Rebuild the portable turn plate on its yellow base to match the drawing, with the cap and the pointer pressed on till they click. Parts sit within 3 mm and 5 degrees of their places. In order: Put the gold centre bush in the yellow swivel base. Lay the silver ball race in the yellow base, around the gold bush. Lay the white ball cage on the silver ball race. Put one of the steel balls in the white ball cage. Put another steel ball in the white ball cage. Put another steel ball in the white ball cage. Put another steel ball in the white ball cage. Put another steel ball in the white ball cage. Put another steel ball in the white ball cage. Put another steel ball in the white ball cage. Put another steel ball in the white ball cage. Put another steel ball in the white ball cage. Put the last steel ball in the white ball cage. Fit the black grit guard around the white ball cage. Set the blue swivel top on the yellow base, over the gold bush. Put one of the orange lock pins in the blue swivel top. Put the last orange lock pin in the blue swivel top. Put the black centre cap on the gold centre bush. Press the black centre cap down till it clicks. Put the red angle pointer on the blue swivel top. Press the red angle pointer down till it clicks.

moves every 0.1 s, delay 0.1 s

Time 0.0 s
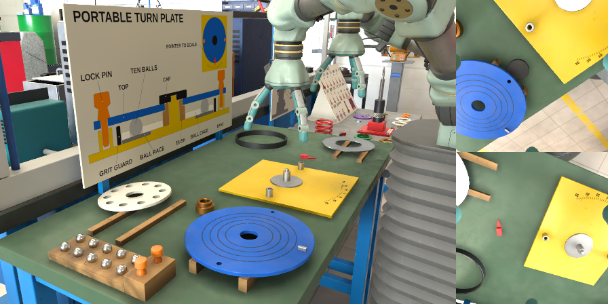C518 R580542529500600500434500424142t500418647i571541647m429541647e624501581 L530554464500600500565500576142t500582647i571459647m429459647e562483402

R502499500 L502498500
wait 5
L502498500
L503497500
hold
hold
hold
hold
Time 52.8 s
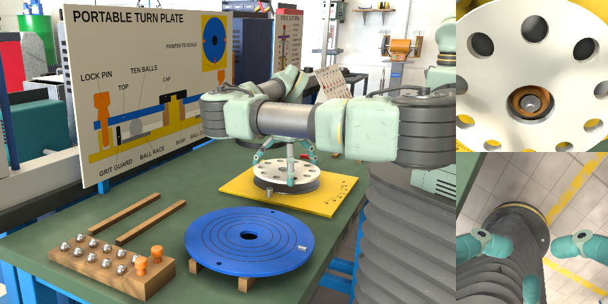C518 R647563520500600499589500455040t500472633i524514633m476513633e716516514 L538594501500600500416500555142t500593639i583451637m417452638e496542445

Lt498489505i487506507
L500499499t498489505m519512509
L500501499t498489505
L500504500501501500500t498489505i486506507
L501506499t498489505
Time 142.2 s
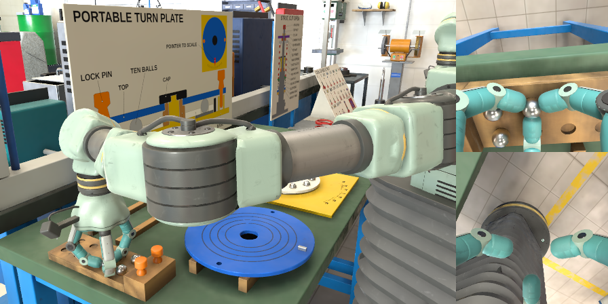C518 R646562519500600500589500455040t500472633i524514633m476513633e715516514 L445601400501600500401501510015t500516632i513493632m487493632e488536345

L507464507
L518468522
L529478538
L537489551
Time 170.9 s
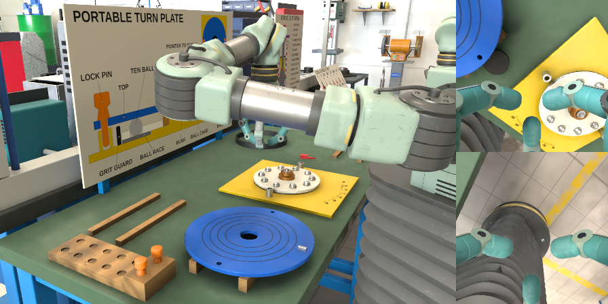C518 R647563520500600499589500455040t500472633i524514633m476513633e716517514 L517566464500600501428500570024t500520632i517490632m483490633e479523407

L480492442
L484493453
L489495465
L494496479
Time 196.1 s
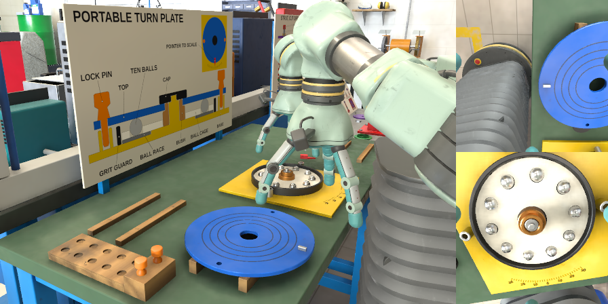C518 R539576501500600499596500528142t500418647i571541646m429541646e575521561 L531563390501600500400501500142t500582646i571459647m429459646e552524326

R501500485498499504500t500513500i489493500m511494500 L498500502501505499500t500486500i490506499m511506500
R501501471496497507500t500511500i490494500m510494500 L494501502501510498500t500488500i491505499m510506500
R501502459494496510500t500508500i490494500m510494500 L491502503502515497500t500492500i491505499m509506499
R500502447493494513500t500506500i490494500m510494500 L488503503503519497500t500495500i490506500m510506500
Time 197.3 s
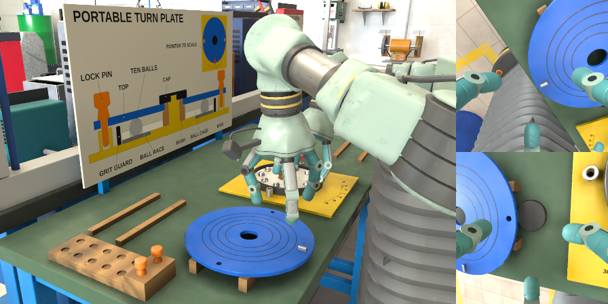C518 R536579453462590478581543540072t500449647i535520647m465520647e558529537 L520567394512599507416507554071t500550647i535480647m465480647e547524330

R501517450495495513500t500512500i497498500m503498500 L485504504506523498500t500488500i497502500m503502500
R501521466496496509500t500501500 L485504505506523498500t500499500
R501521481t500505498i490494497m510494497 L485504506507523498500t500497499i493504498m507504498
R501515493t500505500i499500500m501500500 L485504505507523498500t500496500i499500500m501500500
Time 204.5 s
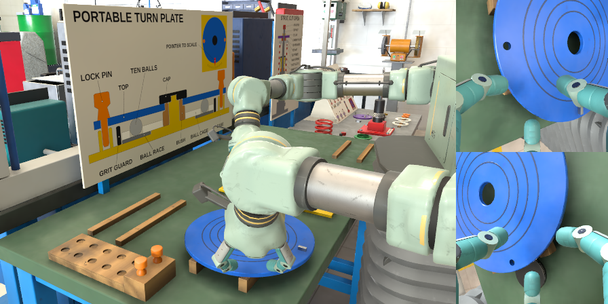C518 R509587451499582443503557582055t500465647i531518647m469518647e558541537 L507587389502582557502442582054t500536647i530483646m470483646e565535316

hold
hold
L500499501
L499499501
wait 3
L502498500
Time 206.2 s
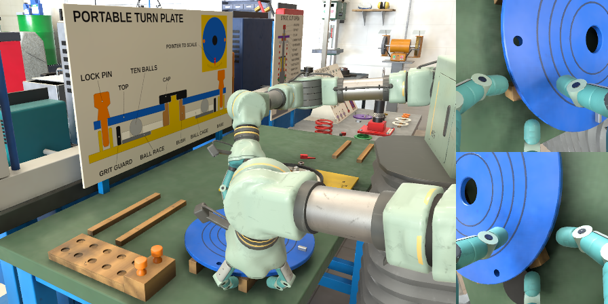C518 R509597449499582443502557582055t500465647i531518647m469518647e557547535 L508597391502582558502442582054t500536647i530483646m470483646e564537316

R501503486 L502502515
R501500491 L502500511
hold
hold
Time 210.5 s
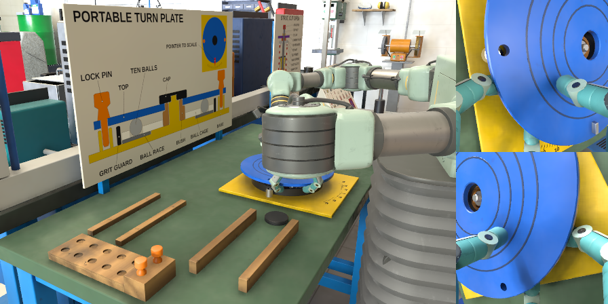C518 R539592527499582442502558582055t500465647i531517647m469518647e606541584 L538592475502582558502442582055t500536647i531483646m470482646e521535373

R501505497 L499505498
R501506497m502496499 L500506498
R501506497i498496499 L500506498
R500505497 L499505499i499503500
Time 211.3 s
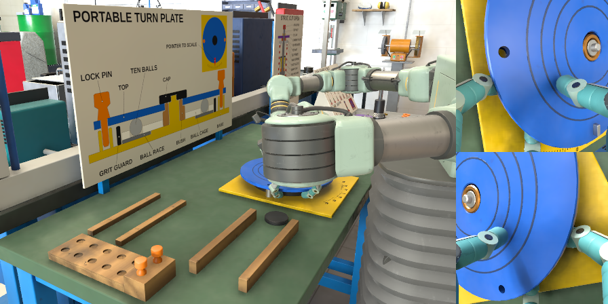C518 R539596526499582442502558582052t500465647i530516646m470516646e606543584 L538596475502582558502442582053t500536647i530483647m470483646e521538373

Ri500499500
R501499500 L500499497i500502500
R501499504m500501500 L500499493i500501500
R501498510i501500501m499501501 L501498488i501501500m501501500
R501496514i501501501m499502501 L501496483i501500500
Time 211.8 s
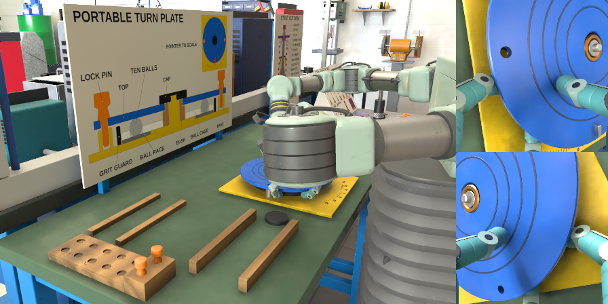C518 R539596527499582442501558582052t500465647i530515646m471516646e606543584 L538596474501582558502442582053t500536647i530484647m470484647e522538372

R501492515i501502501 L501492482i501498500m500499500
R501482511i500502500 L501483487m499498500
R501472506 L501473493
R501469501 L501470497
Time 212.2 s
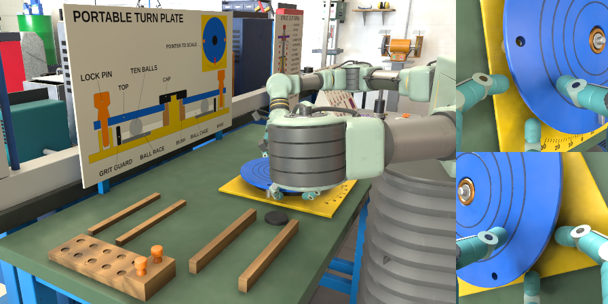C518 R539594531499582442502558582054t500465647i531517647m470517647e607542584 L538594470501582558502442582053t500536647i531483647m470484647e523536368

R501471499 L501472498t500496500i496502500m504502500
R501473499 L501477499t500489500i490505500m509505500
R501472499 L501480499t500497499i495502499m505502499
R505465500502502499500 L501480499t500498500i498501500m502501500
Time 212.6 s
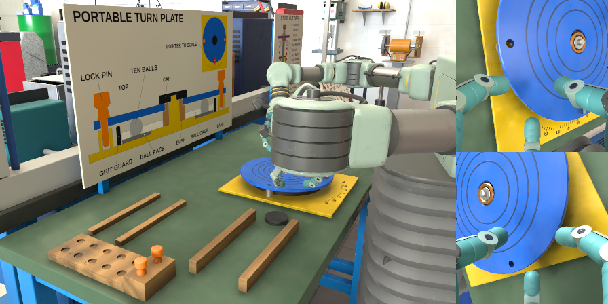C518 R539584532499582442502558582054t500465647i530517647m470517647e608537585 L538584469501582558502442582042t500529647i525486647m475486647e524530367

R510458502505504497500 L500478499t500499500i499501500m501501500
R519462505509508495500 L501478499t500494499i494503498m506503498e502484501
R527471508513511493500 L501481499t500498500i497501500m503501500
R533481510515514492500 Lt500499500i498501500m502501500
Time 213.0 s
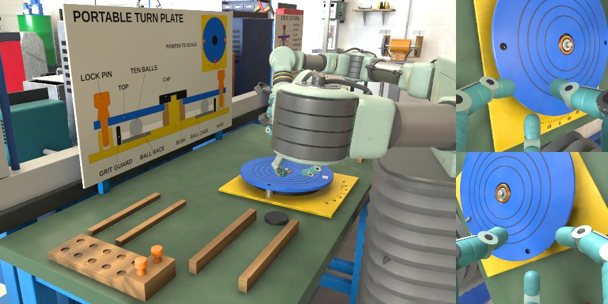C518 R542573533499585448508552585054t500465647i530517647m470517647e611530586 L537578469501582557502443582035t500526646i522487646m479488646e524525366

R535486511516516492500 L501493500t500497499i495503499m504503499
R535488511516517492500 Lt500501500i500501500m500501500
R535488511517517493500 Lt500497500i496502499m504502499
R535488511517517494500 L501499499t500499501i502499501m498499501
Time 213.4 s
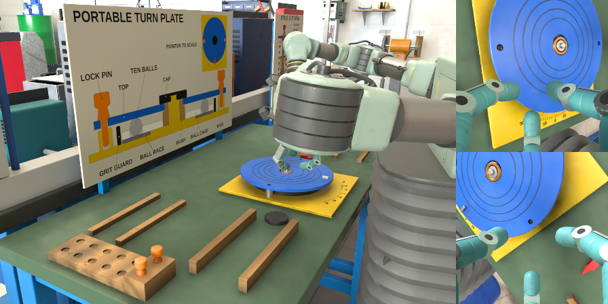C518 R552569537499592461525538589054t500465647i530517647m470517647e616527587 L538576469501582557502443582030t500525645i519489645m481489645e524524366

R536488511517517495500 Lt500499500i498501500m502501500
R536489511517518495500 Lt500500501i502499501m498498501
R536489511517518496500 Lm498499501
R533490510516517497500
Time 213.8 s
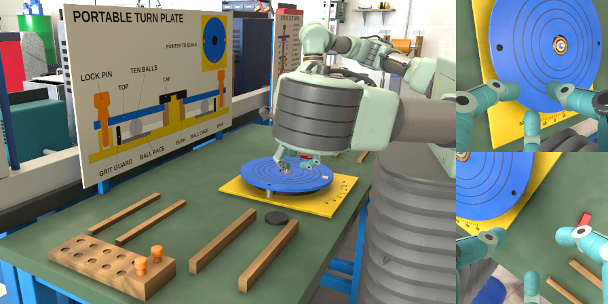C518 R563566541499598479544519588054t500465647i530517647m470517647e623523588 L538576469501582557502443582029t500524646i519489646m481489646e524524367

R530490509514515498500
R524492507511512498500
R518494504508509499500
R511496502505505499500
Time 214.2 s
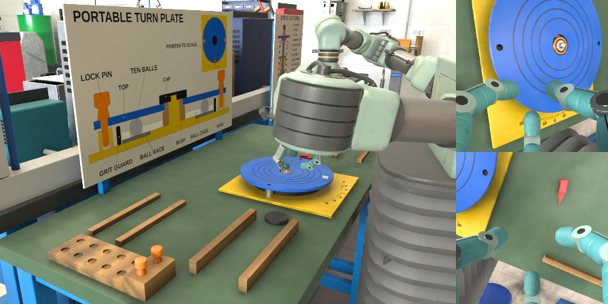C518 R573563545499600495559504581054t500465647i530517647m470517647e628520589 L538576469501582557502443582031t500524647i520488646m479488647e524524367

hold
hold
R502498499501500500500
hold
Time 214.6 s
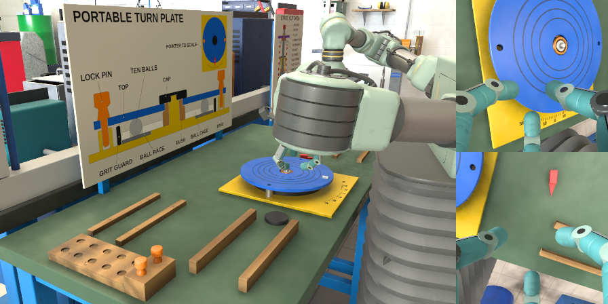C518 R575562546500600499563500578054t500465647i530517647m470517647e629519589 L538576469501582557502443582031t500524647i520488646m479488647e524524367

hold
hold
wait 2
R500499497 L500499498
hold
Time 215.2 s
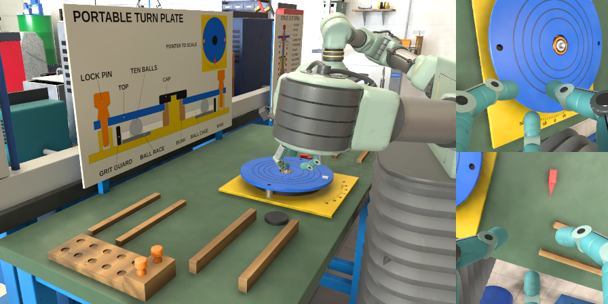C518 R576562546500600500563500578054t500465647i530517647m470517647e629519589 L538576469501582557502443582031t500524647i520488646m479488647e524524367

hold
L501499498
hold
R501498499
hold
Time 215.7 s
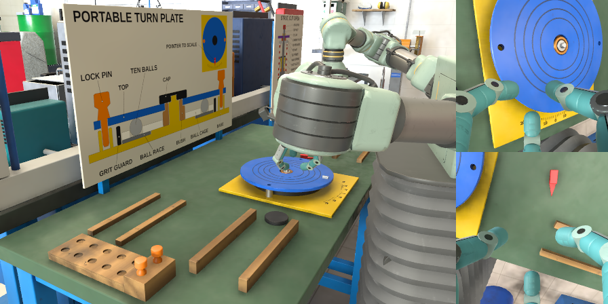C518 R575562545500600500563500578054t500465647i530517647m470517647e628519589 L537576469501582557502443582031t500524647i520488646m479488647e524524366

B499500497
B497498486
B494496472
B492495458
B489494446
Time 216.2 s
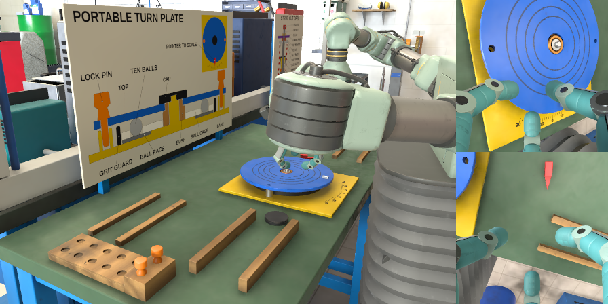C518 R581562548500600500566500575054t500465647i530517647m470517647e636519589 L539576473504582557505442582031t500524647i520488646m479488647e523524371

B487493436
B485492430
B485492427
B485492428
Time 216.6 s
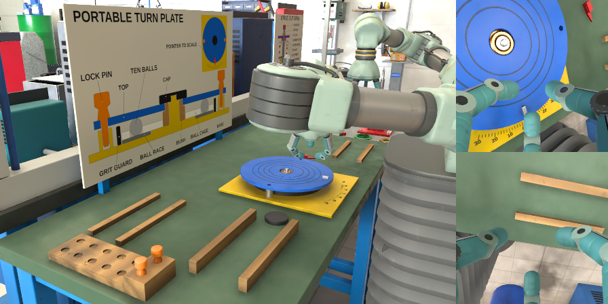C518 R607562557500600500578500562054t500465647i530517647m470517647e668519588 L553576491514582556520443579031t500524647i520488646m479488647e517524394

B486492432
B488493439
B490494449
B492496462
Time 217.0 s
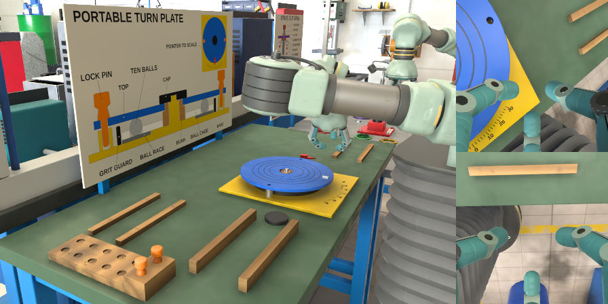C518 R637562562500600500589500545054t500465647i530517647m470517647e703519579 L571576509525582552536443574031t500524647i520488646m479488647e516524420

B495497477
B498499491
hold
hold
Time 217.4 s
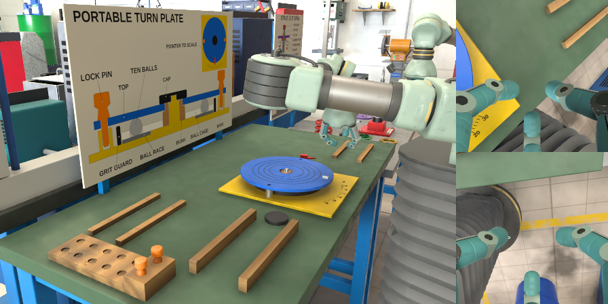C518 R649562562500600500593500538054t500465647i530517647m470517647e716519574 L579576514529582549541443571031t500524647i520488646m479488647e517524430

hold
hold
hold
hold
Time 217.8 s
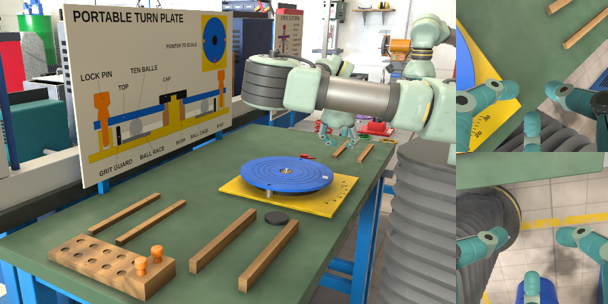C518 R649562562500600500593500538054t500465647i530517647m470517647e716519574 L578576514529582549541443571031t500524647i520488646m479488647e517524430

hold
L499499498
L495499493499500500500
L490499487498499500500
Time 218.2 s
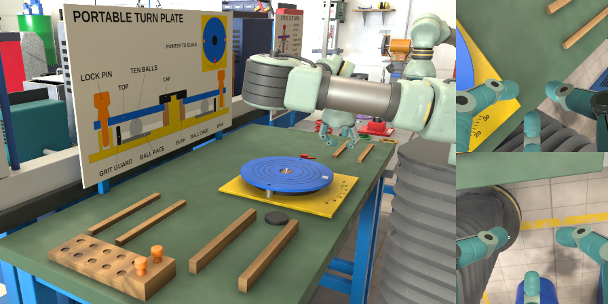C518 R649562562500600500593500538054t500465647i530517647m470517647e716519574 L578576514529582550541443571031t500524647i520488646m479488647e517524430

L481499477497498501500
L472500468496498501500
L463500459494497502500
L457500453493497502500
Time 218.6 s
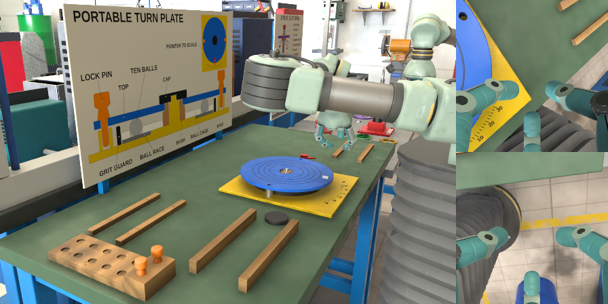C518 R649562562500600500593500538054t500465647i530517647m470517647e716519574 L572576507527584547540446574031t500524647i520488646m479488647e516524418

L454500450492497502500
L453500449492497502500
L453500448492496502500e508500442
L453500448492496502500e511498446
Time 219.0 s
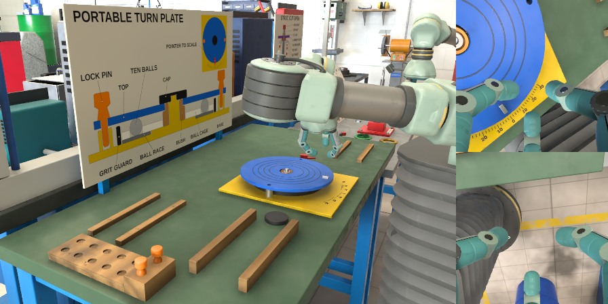C518 R649562562500600500593500538054t500465647i530517647m470517647e716519574 L559577493524588542539452578031t500524647i520488646m479488647e516524404

L453500448492496502500
L453501448492496502500
L453500449492496503500
L453500449492496503500
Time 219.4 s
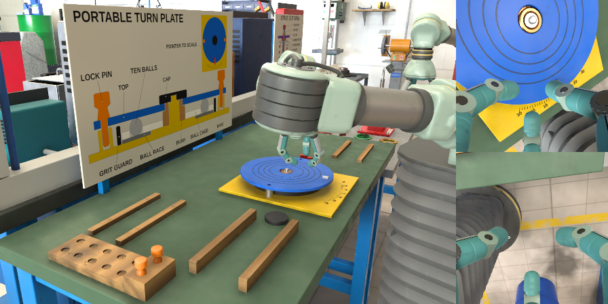C518 R649562562500600500593500538054t500465647i530517647m470517647e716519574 L541577475520592535536460584031t500524647i520488646m479488647e521525382

L454500449492496503500
L453500448492496503500
L453501448492496503500
L453501448492496503500
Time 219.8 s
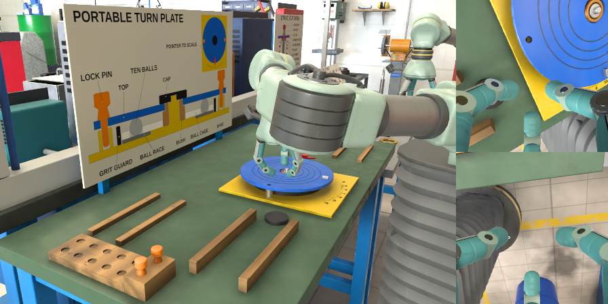C518 R648562562500600500593500538054t500465647i530517647m470517647e716519574 L527578460517594529533467588031t500524647i520488646m479488647e525527373

L453501449492496503500
L453500449492496503500
L453500449492496503500
L454500449493496503500
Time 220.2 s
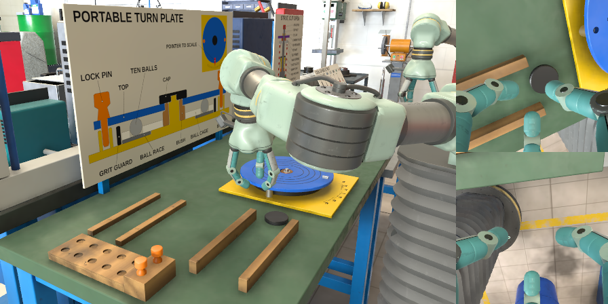C518 R648562562500600500593500538054t500465647i530517647m470517647e716519574 L511578444513597521530476592031t500524647i520488646m479488647e529529366

L454501448493496503500
L454501449492496504500
L453500449492496504500
L453500449492496504500
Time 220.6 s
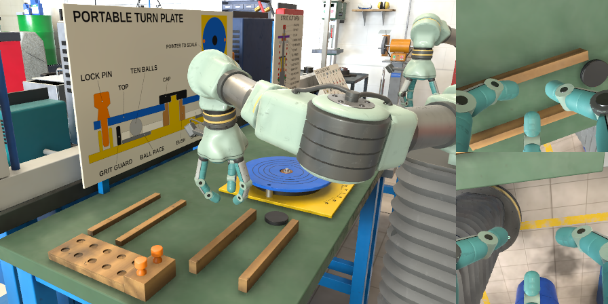C518 R648562562500600500593500538054t500465647i530517647m470517647e716519574 L496579427509599515527484595031t500524647i520488646m479488647e531531362

L453500449492496504500
L454500449493496504500e497494506
L457500453493496504500e496491508
L461500457494496504500e495491509
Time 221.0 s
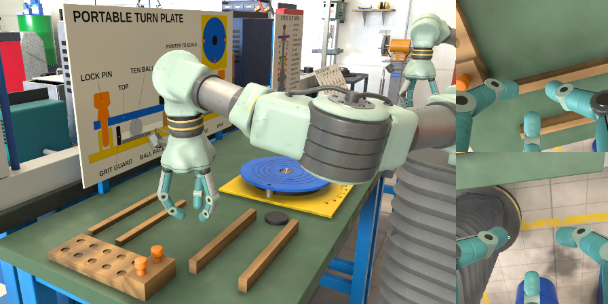C518 R648562562500600500593500538054t500465647i530517647m470517647e716519574 L480580411505600507523492597031t500524647i520488646m479488647e531531362

L470501466495497504500e494494509
L478502475496498503500e495497508
L488502486
L495500493
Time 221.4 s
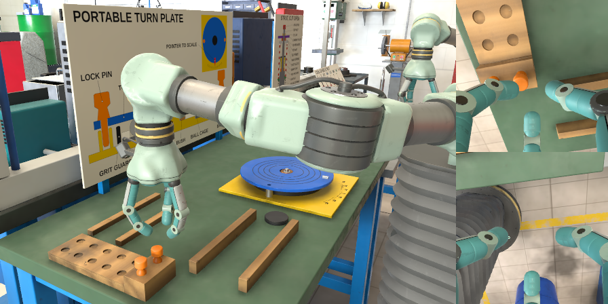C518 R648562562500600500593500538054t500465647i530517647m470517647e716519574 L468581398501600501519498598031t500524647i520488646m479488647e530529365

hold
hold
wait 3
L502498501
hold
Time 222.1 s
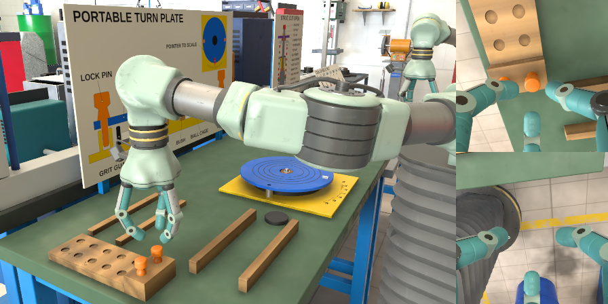C518 R648562562500600500593500538054t500465647i530517647m470517647e716519574 L467581397501600500519499598031t500524647i520488646m479488647e530529365

hold
hold
hold
L502503500
L502508500
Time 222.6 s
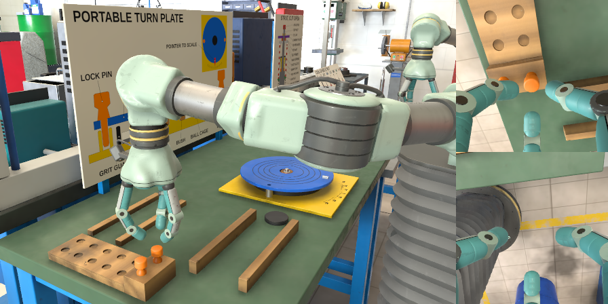C518 R648562562500600500593500538054t500465647i530517647m470517647e716519574 L467581398501600500519499598031t500524647i520488646m479488647e530529365

L502515500
L502519500
L501520500
L501516500
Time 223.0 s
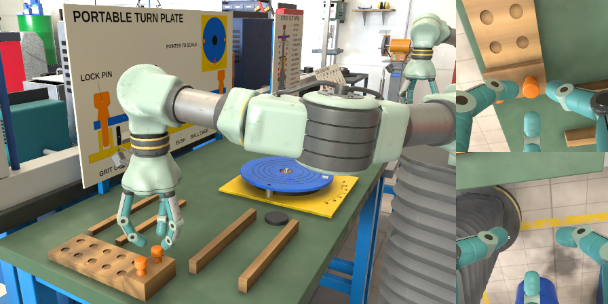C518 R648562562500600500593500538054t500465647i530517647m470517647e716519574 L467586398501600500519500598031t500524647i520488646m479488647e530530364

L501510500
hold
hold
Lt500495500i497502500m504502500
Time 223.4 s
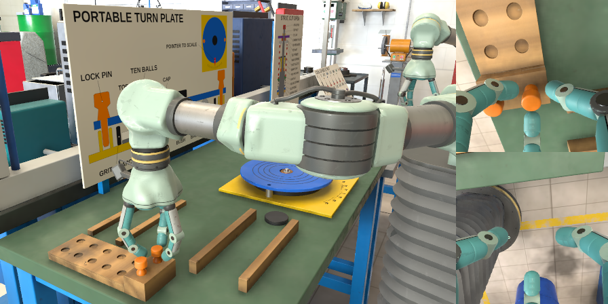C518 R648562562500600500593500538054t500465647i530517647m470517647e716519574 L467590398501600500519500598031t500524647i520488646m479488647e530531364

L502498499t500494500i496502500m505502500
Lt500494500i496502500m505503500
Lt500494500i496502500m505503500
Lt500494500i496502500m505503500
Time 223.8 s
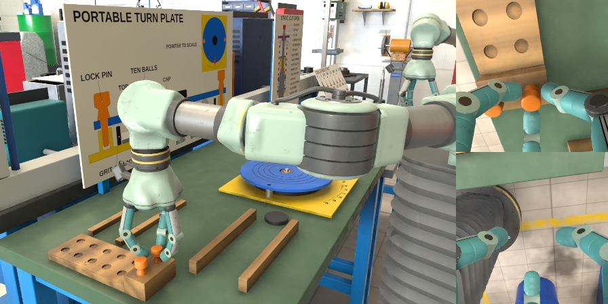C518 R648562562500600500593500538054t500465647i530517647m470517647e716519574 L467590398501600500519499598021t500518647i517490647m484491647e530531364

Lt500494500i496503500m505503500
Lt500498499i499501499m502501499
Lt500492495i491505495m509506494
Lt500486492i484509490m517510489
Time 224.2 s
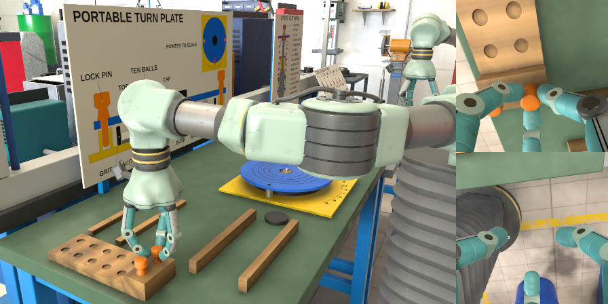C518 R648562562500600500593500538054t500465647i530517647m470517647e716519574 L468590398501600500519499598016t500515648i515491647m486492648e530531364

Lt500483490i480512487m521512486
Lt500484492
Lt500485492m520511488
L501498500
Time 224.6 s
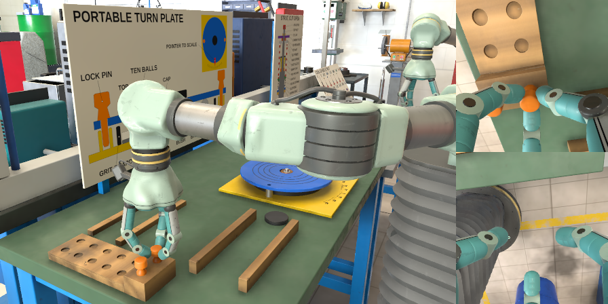C518 R648562562500600500593500538054t500465647i530517647m470517647e716519574 L467590398501600501519499598013t500513646i514492646m487492646e530531364

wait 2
L501492500
L501486500
L501481500
L502478500
